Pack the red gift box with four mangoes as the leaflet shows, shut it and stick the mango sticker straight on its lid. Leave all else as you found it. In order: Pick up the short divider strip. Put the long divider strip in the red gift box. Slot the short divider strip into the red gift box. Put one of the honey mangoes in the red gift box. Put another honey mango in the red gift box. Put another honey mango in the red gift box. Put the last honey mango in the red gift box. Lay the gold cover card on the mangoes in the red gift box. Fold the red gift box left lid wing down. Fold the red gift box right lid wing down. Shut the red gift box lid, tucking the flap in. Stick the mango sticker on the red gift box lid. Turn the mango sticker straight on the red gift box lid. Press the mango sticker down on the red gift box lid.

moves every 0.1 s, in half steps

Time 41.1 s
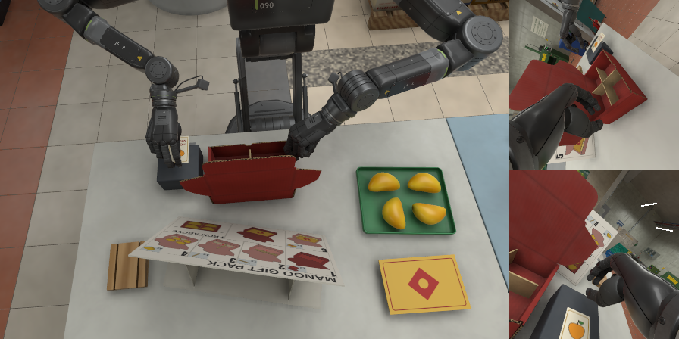C566 R440685340502588453502453412013t515533624i524561626m506561625r490541566l479539560e378633426 L528689344498594467599507514016t515469625i524437626m506438625r490459566l478461559e623643391

R413474503477492500500 L620502467513488494500
R430480499481494499500 L619504453513486494500
R454486497487496499500 L612504442512486496500
R473492498 L607506434511484498500
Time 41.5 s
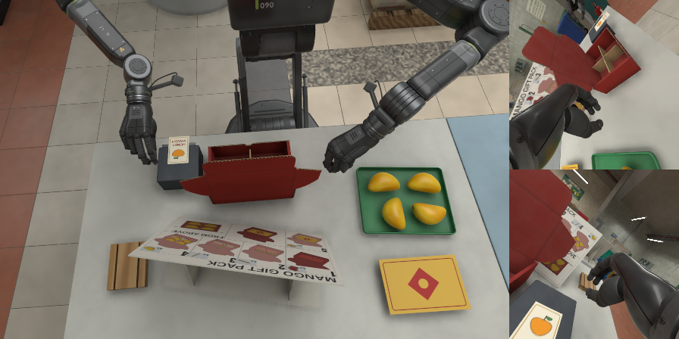C566 R427682340504582443506443418013t515533624i524561626m506560625r490541566l479539560e376619437 L553690334504597476597502524016t515469625i524437626m506438625r490459566l478461559e632639400

R488496498497500501500 L603508426511484498500
L600510423509484499500e498494495
L597510421506486500500
L597514421506488500500
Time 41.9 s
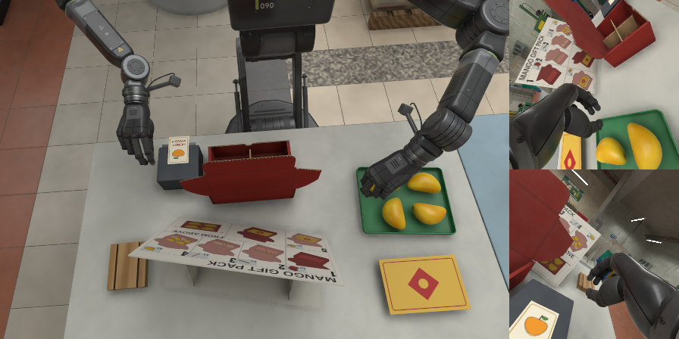C566 R426681340504582443506443418013t515533624i524561626m506561625r490541566l479539560e376618438 L574692318506598483594500534016t515469625i524437626m506438625r490459566l478461559e632639400

L591520426506492500500
L578524436504494501500
L562526449502494501500
L543526467502496501500
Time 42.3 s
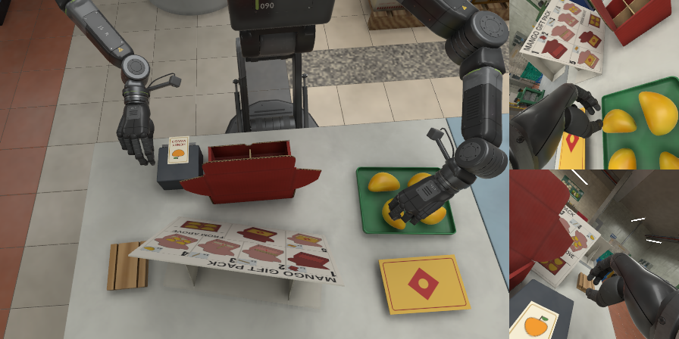C566 R426681339504582443506443418013t515533624i524561626m506560625r490541566l479539560e376618438 L589698306505599487592500539016t515469625i524437626m506438625r490459566l478461559e626642394

L524522483
L511514494
L503504499
hold
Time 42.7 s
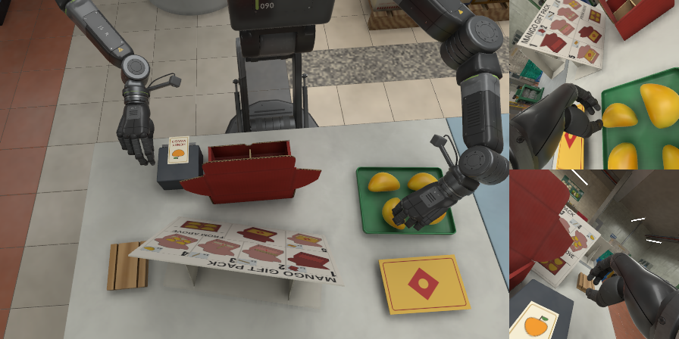C566 R426681339504582443506443418013t515533624i524561626m506560625r490541566l479539560e376618438 L591700304505599487592500539016t515469625i524437626m506438625r490459566l478461559e623643392

L501498503500498500500
hold
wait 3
L500500500
hold
